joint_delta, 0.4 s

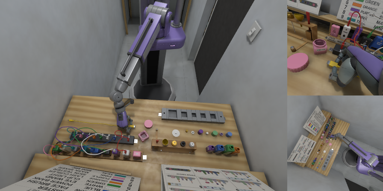R joints 32 71 146 44 -48 -35, 684 -241 14, 9 40 -91, 98 -20 1, 0, tips 18 34 104, 19 60 104, 7 31 73, -8 28 66, -17 31 57. Torso joints 692. Base. Camera 1024 -173 891, -55 3 -83, 9 100 -2

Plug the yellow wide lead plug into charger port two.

R473566463396487578500t500505497i500495498m500501497r500501496l500501499
